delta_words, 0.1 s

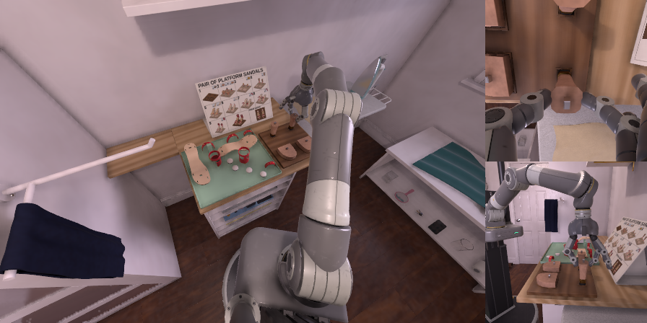R 292 638 758, -2 100 4, -43 -5 90, 35, tips 0 -30 175, 30 95 176, 0 28 177, -30 95 176. Camera 757, 0 82 57, 100 0 0

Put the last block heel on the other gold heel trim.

R down 4 near 1 close 15t500510497i500500500m500483495r500500500
